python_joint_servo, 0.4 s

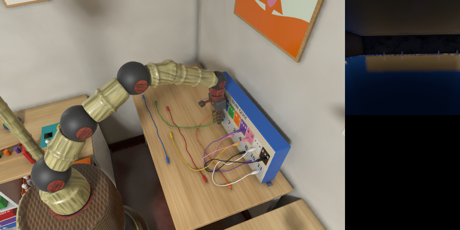R joints -4 44 15 63 -2 51 14, 807 54 63, 12 -2 -99, -15 -99 0, 11. Torso joints 73. Camera 242 -584 989, 29 62 -72, 88 -48 -6
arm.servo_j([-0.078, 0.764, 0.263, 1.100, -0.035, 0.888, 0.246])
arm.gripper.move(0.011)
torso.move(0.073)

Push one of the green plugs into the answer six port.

arm.servo_j([-0.078, 0.751, 0.270, 1.114, -0.037, 0.876, 0.247])
arm.gripper.move(0.024)
